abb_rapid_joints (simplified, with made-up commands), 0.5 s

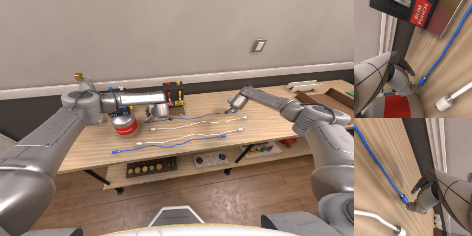R joints 56 55 -65 62 -150 46 -153, 781 -485 44, 10 -56 -82, 99 11 5, 16, tips 15 28 134, 16 73 135, 7 47 80, -10 44 71. L joints 74 29 -87 72 -147 85 -115, 712 166 46, -1 58 -82, -99 -9 -5, 16, tips 15 -28 134, 17 -73 135, 7 -47 80, -11 -43 71. Torso joints 785. Base. Camera 137 -6 663, 68 -4 -74, -5 -100 0
T_ROB_R: MoveAbsJ [55.6,54.8,-64.9,61.6,-149.8,46.1,-152.8], v10, fine, tool0;
T_ROB_R: g_MoveTo 15.9;
T_ROB_R: Set_thumb [14.8,28.0,134.3];
T_ROB_R: Set_index [16.2,73.3,135.3];
T_ROB_R: Set_middle [6.9,47.0,80.4];
T_ROB_R: Set_ring [-10.4,43.6,71.4];
T_ROB_L: MoveAbsJ [74.1,28.8,-87.2,72.5,-146.9,85.1,-115.0], v10, fine, tool0;
T_ROB_L: g_MoveTo 15.9;
T_ROB_L: Set_thumb [14.8,-27.9,134.2];
T_ROB_L: Set_index [16.6,-73.1,135.3];
T_ROB_L: Set_middle [6.6,-47.0,80.4];
T_ROB_L: Set_ring [-10.8,-43.4,71.2];
Set_torso [784.7];
Set_base [0.0,0.0,0.0];

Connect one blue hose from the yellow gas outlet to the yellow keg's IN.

T_ROB_R: MoveAbsJ [58.3,53.0,-73.9,56.4,-148.4,40.8,-147.8], v80, fine, tool0;
T_ROB_R: Set_thumb [14.5,27.9,134.3];
T_ROB_R: Set_index [16.0,73.7,135.4];
T_ROB_R: Set_middle [6.8,46.9,80.7];
T_ROB_R: Set_ring [-10.3,43.6,71.5];
T_ROB_L: MoveAbsJ [71.8,27.7,-88.0,69.8,-148.6,83.0,-114.0], v80, fine, tool0;
T_ROB_L: g_MoveTo 16.0;
T_ROB_L: Set_thumb [14.4,-28.0,134.4];
T_ROB_L: Set_index [16.3,-73.5,135.4];
T_ROB_L: Set_middle [6.5,-47.0,80.4];
T_ROB_L: Set_ring [-10.8,-43.3,70.6];
